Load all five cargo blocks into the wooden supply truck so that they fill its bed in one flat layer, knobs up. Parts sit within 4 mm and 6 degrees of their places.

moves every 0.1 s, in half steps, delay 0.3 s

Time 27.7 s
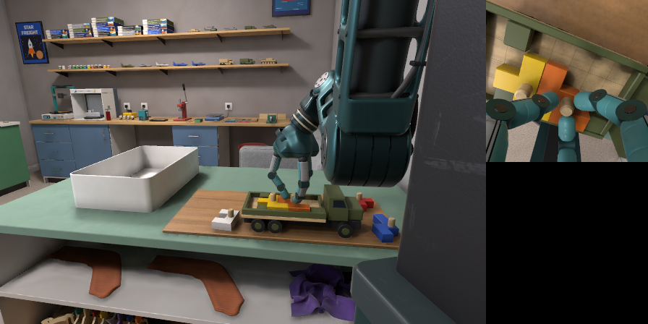C515 R531562399499600499595500469019t500482652i515509652m484509652e538520331

R583466543524572497500t500496500i504502500
R607478546530584497500
R620490547534592501500i502501501
R620502544537592507500
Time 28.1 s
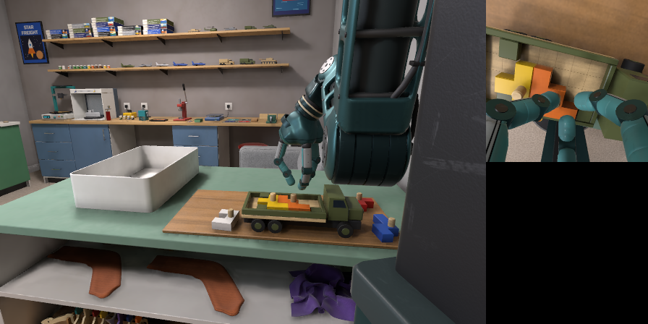C515 R534554401501600503590501457019t500482652i515509652m484509652e538520331

R609518537537586510500
R595528529536578511500
R570532521530560508500
R547530513523544507500
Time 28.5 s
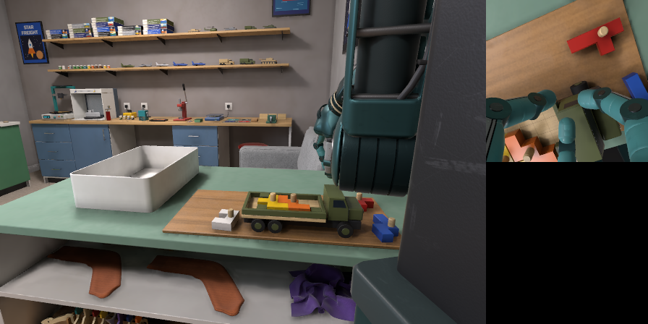C515 R557550412508597522549516414027t500478652i519511652m481511652e539521325

R527522506514526505500
R514512502509514502500
R506504503
hold
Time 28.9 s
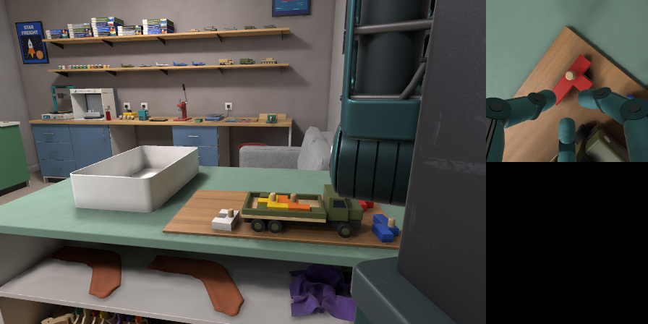C515 R576556418515591539497540408027t500478652i519511653m481511652e538521321

hold
hold
R502508504492502503500
R505518513479502508500
